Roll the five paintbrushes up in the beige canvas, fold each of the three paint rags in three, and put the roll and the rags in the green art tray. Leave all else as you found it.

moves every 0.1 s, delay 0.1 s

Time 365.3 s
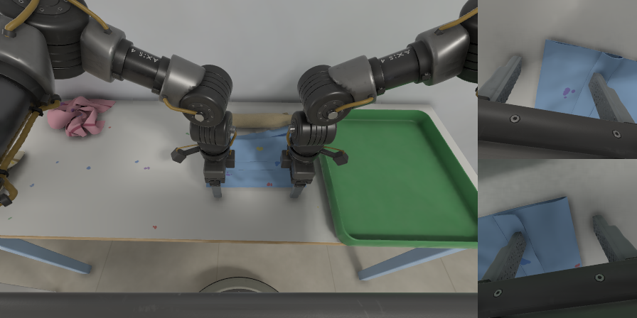C555 R535639324500600501498501400084e587536324 L485638324500600500502500600084e433537326 E500555

R500501486 L500500487
R500501487 L500500487
R500501486 L500500487
R499501486 L500500487
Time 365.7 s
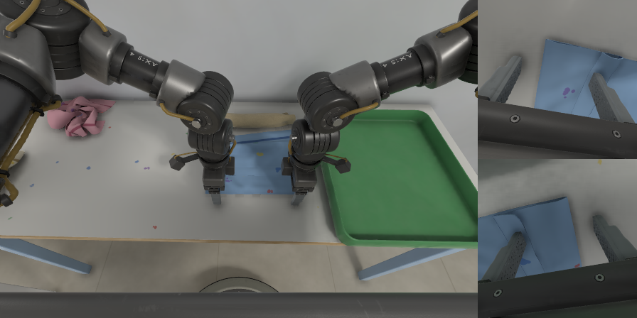C555 R536639320500600501498501400084e587537324 L485638320500600500501500600084e434537326 E500555

R499501486 L500500487
R499500487 L500500487
R500500487 L500500487
R500501486 L500500487
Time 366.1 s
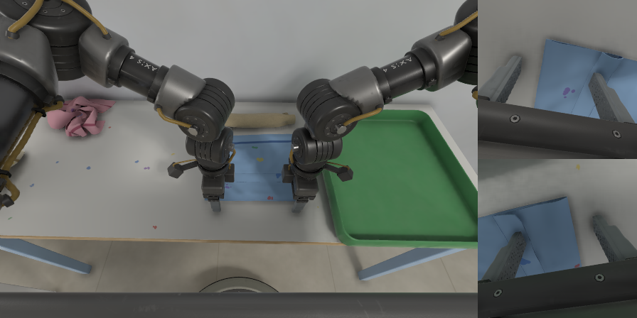C555 R535639314500600501498501400084e586537324 L485638314500600500501500600084e435538326 E500555

R500501487 L499500487
R500499487 L499499488e503497500
R500494492 L500494492e503493499
R500488496e498486499 L500487497e501487498
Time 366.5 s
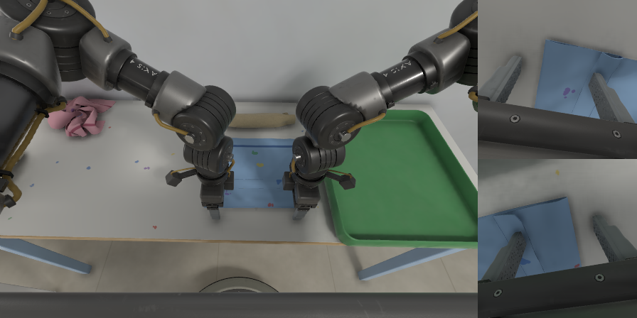C555 R535639310500600501498501400084e585538325 L485638310500600500501500600084e436538326 E500555

R500483500 L500483499
R500482500 L500483500
R500488500 L499490500
R500495500
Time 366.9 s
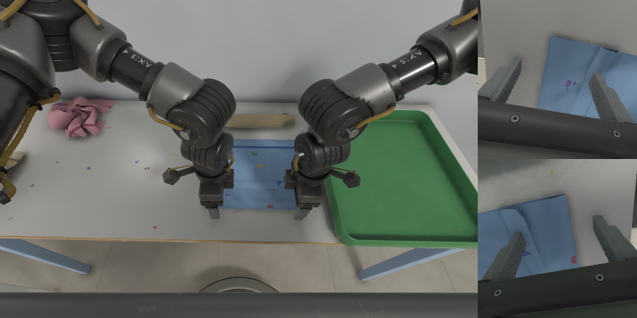C555 R535633309500600501498501400084e585531324 L485632309500600500501500600084e435532326 E500555

L500500500
hold
hold
R501500512500500500495 L500500512500500500495
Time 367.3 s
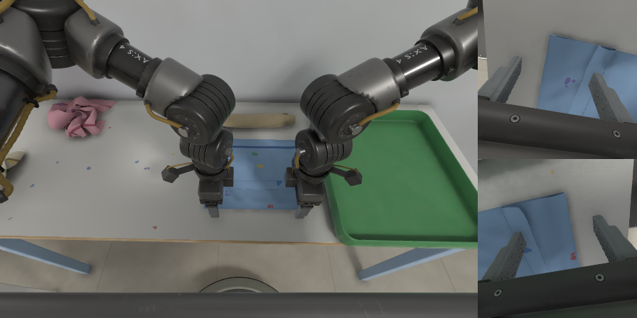C555 R535632309500600500498500400084e585531324 L485632309500600500501500600084e435532325 E500555

R502501524 L500500524
R502501533 L499500533500500500495
R502501533500500500495 L499500533
R502501532500500500495 L499500533500500500495
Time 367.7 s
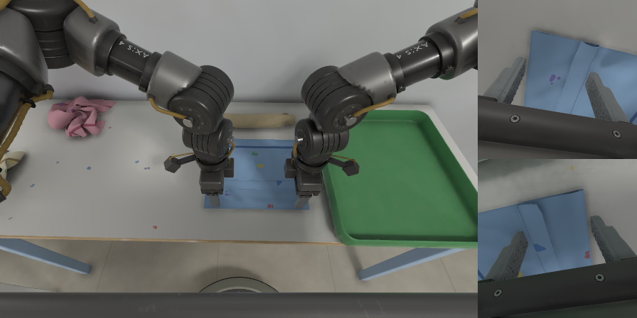C555 R536632316500600500498500400079e587532323 L485632317500600500502500600074e433532325 E500555

R503501531500500500495 L499500532
R503501532500500500495e499498500 L499500533501500499495e499498499
R502501531500500500495 L499501531
R501503523500500500495 L500503523501500500495
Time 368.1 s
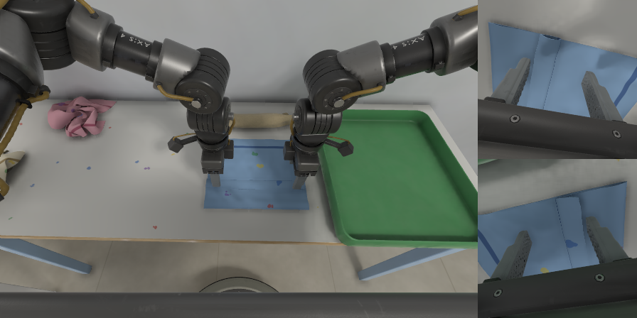C555 R537633330500600500498500400066e588531323 L484632331500600500502500600064e431532325 E500555

R500505513500500500495 L500506513
R501507507500500500495 L500507507500500500495
R500507505501500500495 L500507506
R500508503501500500495 L500508504500500500495
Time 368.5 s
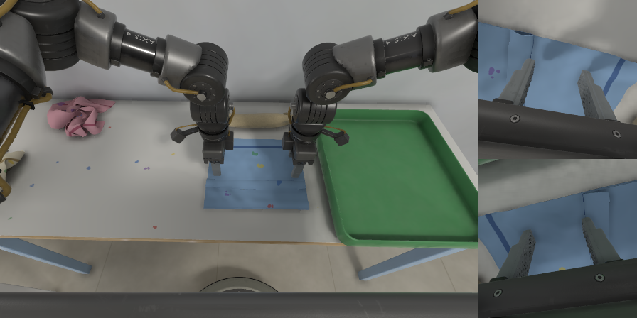C555 R537635336500600499498499400056e587533323 L484634336500600500502500600054e432534326 E500555

R499508502500500500495 L500508502
R500507500500500500495 L500508500500500500495
R500506500500500500495 L500508499
R500504500500500500495 L500506499500500500495
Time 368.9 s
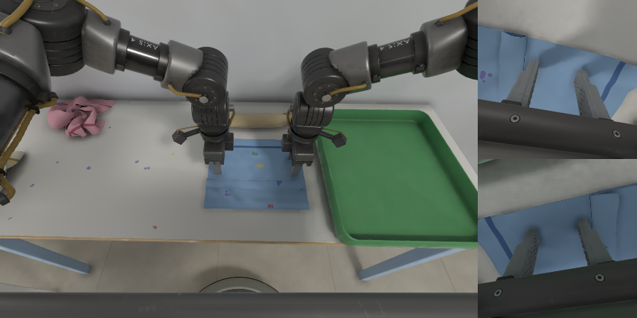C555 R537637336500600499498499400049e587535324 L484637337500600500502500600044e433536326 E500555

R500502500500500500494
hold
hold
R500500500 L500500500
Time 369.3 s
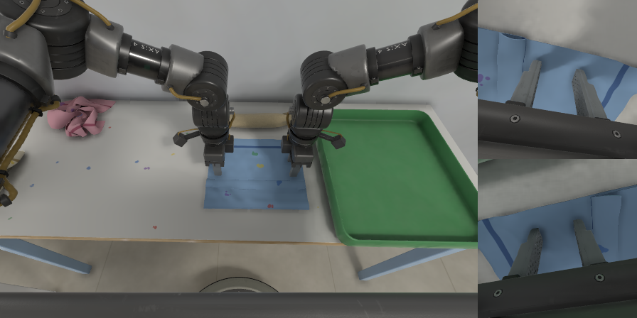C555 R537639336500600499498499400040e587536324 L484639337500600500502500600039e433537326 E500555

R500502500 L500502500
R500503500 L500503500
R500503500 L500503500
R500503500 L500503500
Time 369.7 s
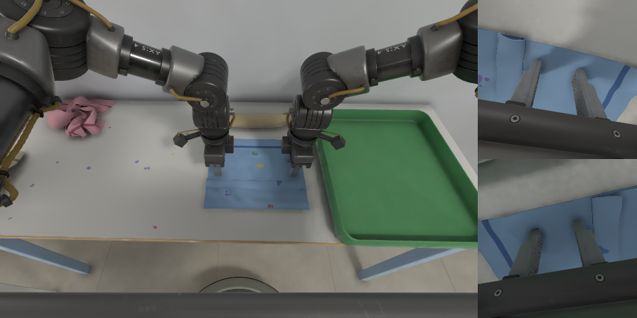C555 R537639336500600500498500400040e587537324 L484639337500600500502500600039e433537326 E500555

L500504500
hold
L500503500
R500504500500500500495 L500503500500500500495
hold
